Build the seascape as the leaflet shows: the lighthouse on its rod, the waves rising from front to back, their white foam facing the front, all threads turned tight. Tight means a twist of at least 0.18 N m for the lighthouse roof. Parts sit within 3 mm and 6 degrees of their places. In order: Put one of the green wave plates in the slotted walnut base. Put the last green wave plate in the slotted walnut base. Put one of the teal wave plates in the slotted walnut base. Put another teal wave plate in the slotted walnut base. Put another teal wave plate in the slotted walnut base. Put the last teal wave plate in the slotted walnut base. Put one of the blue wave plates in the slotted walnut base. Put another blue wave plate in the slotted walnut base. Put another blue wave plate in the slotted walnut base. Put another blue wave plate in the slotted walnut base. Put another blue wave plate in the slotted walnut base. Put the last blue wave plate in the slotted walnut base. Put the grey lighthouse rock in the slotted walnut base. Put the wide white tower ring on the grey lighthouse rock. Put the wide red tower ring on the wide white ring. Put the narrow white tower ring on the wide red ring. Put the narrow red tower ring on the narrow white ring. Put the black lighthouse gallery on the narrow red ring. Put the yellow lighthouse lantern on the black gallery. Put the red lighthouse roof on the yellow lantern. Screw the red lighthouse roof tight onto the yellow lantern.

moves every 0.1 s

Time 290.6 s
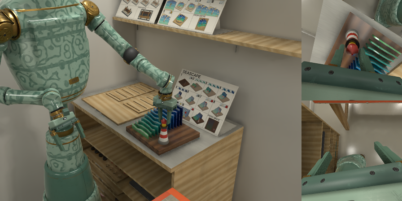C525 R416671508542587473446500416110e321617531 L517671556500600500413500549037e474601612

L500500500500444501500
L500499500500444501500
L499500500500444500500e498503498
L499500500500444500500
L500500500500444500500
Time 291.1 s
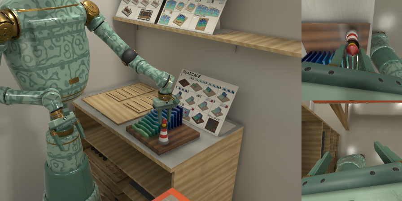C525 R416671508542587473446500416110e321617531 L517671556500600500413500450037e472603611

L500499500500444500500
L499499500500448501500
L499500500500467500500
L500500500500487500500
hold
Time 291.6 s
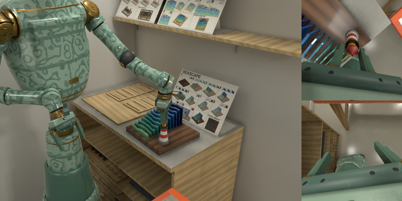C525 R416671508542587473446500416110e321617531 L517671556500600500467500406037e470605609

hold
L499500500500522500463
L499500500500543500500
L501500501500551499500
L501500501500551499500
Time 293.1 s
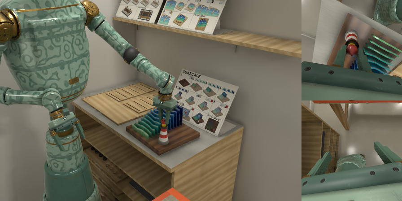C525 R416671508542587473446500416110e321617531 L517671556499600500423499564028e475600612

L502500502500509499500
L502500502500508499500
L502500502500509499500
L502500502500509499500
L502500502500508499500
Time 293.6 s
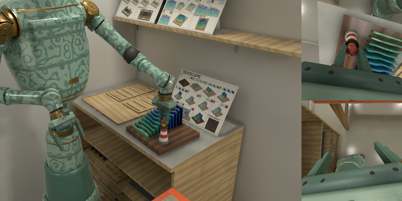C525 R416671508542587473446500416110e321617531 L517671556499600500436499576028e475600612

L502500502500508499500
L502500502500509499500
L502500501500509499500
L502500501500509499500
L502500501500509499500
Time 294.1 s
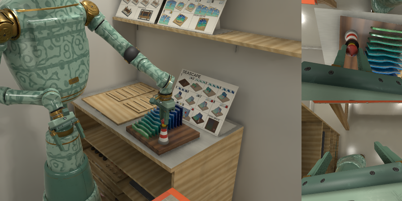C525 R416671508542587473446500416110e321617531 L517671556499600500447499585028e475600612

L500500500500497500500
hold
hold
hold
hold
L500500501500506500500
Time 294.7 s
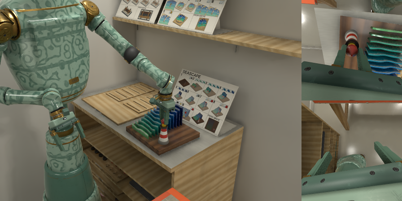C525 R416671508542587473446500416110e321617531 L517671556499600500447499585028e475600612

L500500501500512500500
L500500500500514500500
L500500500500513500500
L500500500500510500500
L500500500500507500500
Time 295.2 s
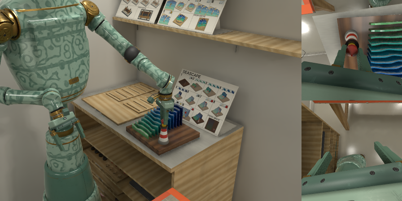C525 R416671508542587473446500416110e321617531 L517671556499600500465499594028e476599612

hold
L500500500500502500500
hold
hold
L500500500500501500513
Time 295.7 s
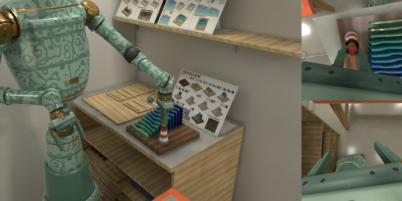C525 R416671508542587473446500416110e321617531 L517671556499600500468499595029e476599612

hold
hold
hold
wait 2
L499486501
L497473501
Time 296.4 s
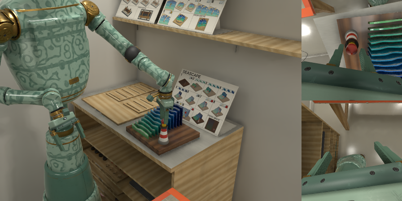C525 R416671508542587473446500416110e321617531 L516669555499600500468499595041e476599613

L491467502
L482467503
L472467504
L465467505
L464469505
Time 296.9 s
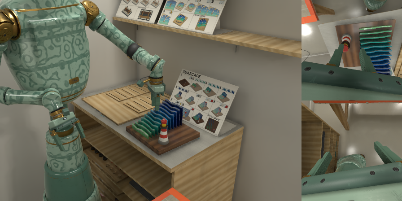C525 R416671508542587473446500416110e321617531 L504650557500600500468500595041e478598623

L465473505
L470479504
L476484503
L486491502
L495497501
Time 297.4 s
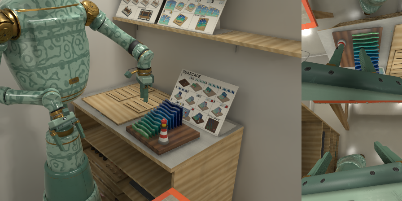C525 R416671508542587473446500416110e321617531 L492641559499600500468500595041e480595629

hold
hold
hold
hold
hold
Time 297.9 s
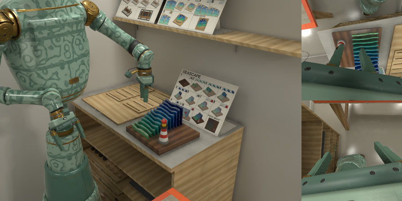C525 R416671508542587473446500416110e321617531 L492641559499600500468499595041e480595629

hold
hold
hold
hold
hold
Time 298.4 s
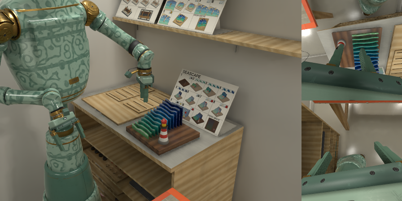C525 R416671508542587473446500416110e321617531 L492641559499600500468499595041e480595629

done
